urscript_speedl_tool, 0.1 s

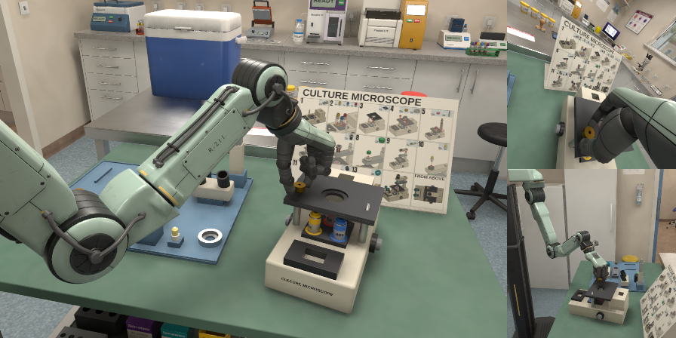R 105 390 713, 2 100 1, 81 -2 59, 14, tips 21 32 148, 20 78 150, 8 53 84, -13 49 75. Camera 561, 1 45 89, 100 -3 0

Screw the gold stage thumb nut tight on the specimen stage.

speedl(in_tool([0.000, 0.000, 0.000, 0.00, 0.00, 0.00]), a=5)
rq_move(227)
set_thumb([-0.080, 0.025, 0.000])
set_index([0.066, -0.027, -0.001])
set_middle([0.000, 0.000, 0.000])
set_ring([0.000, 0.000, 0.000])
